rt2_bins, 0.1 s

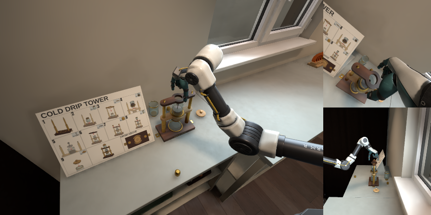R 592 -446 264, 0 1 -100, 71 -70 -1, 53, tips 15 1 125, 15 95 125, 6 43 74, -10 41 65, -22 39 59. Base. Camera 535 63 662, 19 -70 -69, -96 -27 1

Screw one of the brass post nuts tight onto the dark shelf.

0 126 136 130 128 128 141 147 128 131 124 128 125 124 128 128 128 128 128 128 128 128 128 128 128 128
